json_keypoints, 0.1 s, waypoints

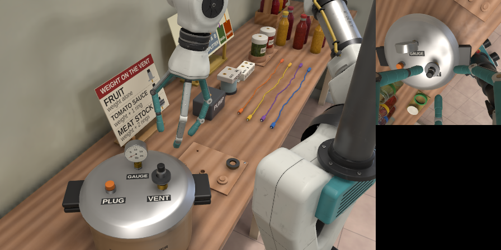R 329 63 347, 0 22 -97, -92 -39 -9, 64, tips 0 -39 200, 34 19 200, -33 19 199. Camera -148 408 822, 62 -49 -61, -62 -78 0
{"arm": {"points": [328.6, 36.0, 463.9, 367.8, 79.0, 350.8, 290.4, 46.4, 343.0], "thumb": [0.0, -39.0, 199.8], "index": [33.6, 19.3, 199.6], "middle": [-33.0, 19.1, 199.1]}}

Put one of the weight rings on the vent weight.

{"arm": {"points": [328.6, -15.4, 489.6, 366.8, 44.3, 384.1, 290.1, 13.5, 372.0], "thumb": [0.0, -37.9, 198.9], "index": [32.9, 19.5, 198.8], "middle": [-33.2, 19.4, 199.1]}}
